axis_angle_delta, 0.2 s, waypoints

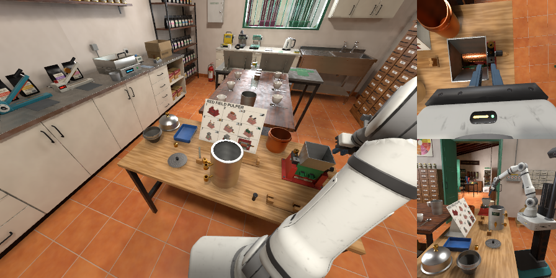R 454 -415 260, 39 -15 -91, -32 -95 2, 20. Base. Camera 7 152 719, 75 2 -66, 2 -100 0

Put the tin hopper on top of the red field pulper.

position: -2.2 1.7 4.0; rotation: -0.63 0.48 0.62 8.1
base: 0.0 0.0 0.0
